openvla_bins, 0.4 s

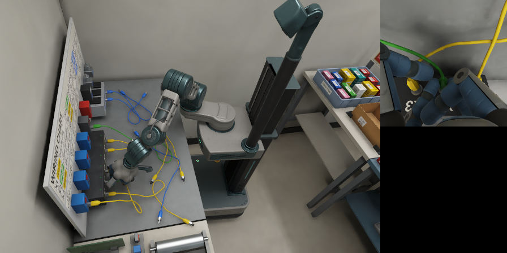R -320 239 1107, -51 59 63, -50 39 -77, 32, tips 0 -31 128, -24 0 98, 0 20 153, -21 0 154. Base. Camera 1916, 10 -63 -77

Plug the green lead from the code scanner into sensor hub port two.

128 127 128 128 128 128 58 128 128 128 128 128 128 128 140 131 115 128 131 128 128 128
